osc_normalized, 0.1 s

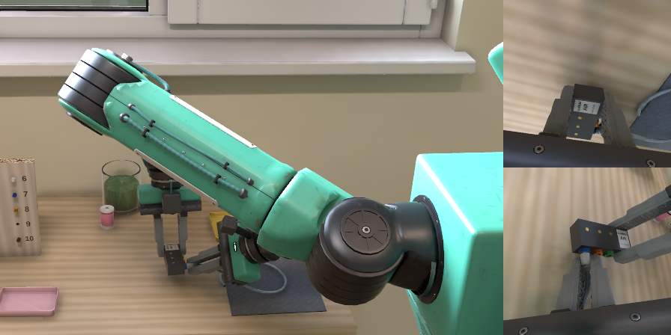R 485 411 45, 39 74 -55, 77 6 63, 8. L 534 451 52, -28 -3 -96, 7 -100 1, 29. Camera -775 534 901, 88 -15 -46, -14 -99 5

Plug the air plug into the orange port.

[0.002, -0.019, -0.003, 0.000, 0.000, 0.000, 1.00, 0.000, 0.000, 0.000, 0.000, 0.000, 0.000, 1.00]
